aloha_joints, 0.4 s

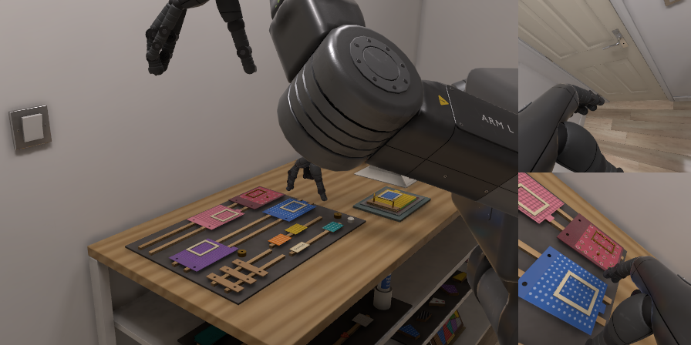R joints -21 47 37 96 41 -63 17, 324 -635 61, 3 0 -100, 82 -58 2, 96, tips 15 -12 123, 23 104 125, 6 106 126, -10 40 66, -21 39 59. L joints 112 22 -61 88 74 -112 59, 467 82 531, 0 0 -100, -100 0 0, 96, tips 15 12 123, 21 -106 124, 4 -106 125, -13 -107 122, -28 -104 102. Torso joints 361. Base. Camera 331 787 646, 8 -93 -35, -100 -9 0
[1.947, 0.391, -1.063, 1.540, 1.286, -1.949, 1.030, 1.00, 0.015, 0.012, 0.123, 0.021, -0.106, 0.124, 0.004, -0.106, 0.125, -0.013, -0.107, 0.122, -0.028, -0.104, 0.102, -0.371, 0.813, 0.641, 1.673, 0.712, -1.097, 0.302, 1.00, 0.015, -0.012, 0.123, 0.023, 0.104, 0.125, 0.006, 0.106, 0.126, -0.010, 0.040, 0.066, -0.021, 0.039, 0.059, 0.361, 0.000, 0.000, 0.000]

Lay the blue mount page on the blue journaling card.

[1.947, 0.391, -1.062, 1.540, 1.287, -1.950, 1.030, 1.00, 0.015, 0.012, 0.123, 0.021, -0.106, 0.124, 0.004, -0.106, 0.125, -0.013, -0.107, 0.122, -0.028, -0.104, 0.102, -0.210, 0.830, 0.455, 1.615, 0.607, -1.092, 0.386, 1.00, 0.015, -0.012, 0.123, 0.024, 0.106, 0.125, 0.006, 0.106, 0.126, -0.010, 0.040, 0.066, -0.021, 0.039, 0.059, 0.361, 0.000, 0.000, 0.000]
